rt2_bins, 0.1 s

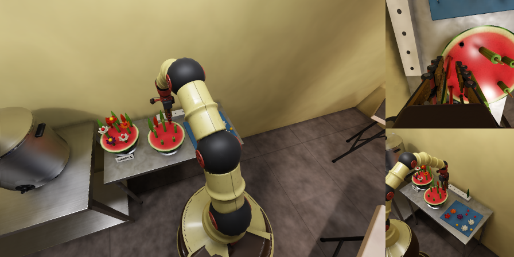R 687 -149 171, 0 -1 -100, -94 33 -1, 24. Camera 39 145 982, 47 -36 -80, -60 -80 0

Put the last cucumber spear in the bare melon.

0 128 128 128 128 128 128 209
